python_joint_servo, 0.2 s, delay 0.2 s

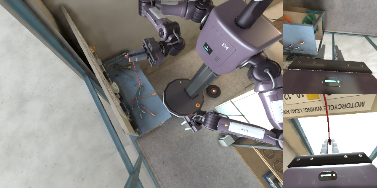R joints 89 40 -70 124 -28 -91 101, 574 -91 665, 97 -14 17, 14 99 0, 11. L joints 57 73 -80 123 -63 -32 132, 407 270 165, 30 0 -96, 0 100 0, 30. Torso joints 858. Base. Camera 677 209 1125, -12 -29 -95, -87 50 -4
right.servo_j([1.559, 0.703, -1.228, 2.164, -0.482, -1.580, 1.770])
right.gripper.move(0.011)
left.servo_j([1.001, 1.269, -1.400, 2.154, -1.100, -0.555, 2.296])
left.gripper.move(0.030)
torso.move(0.858)
base.move(0.000, 0.000, 0.000)

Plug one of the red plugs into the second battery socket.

right.gripper.move(0.000)
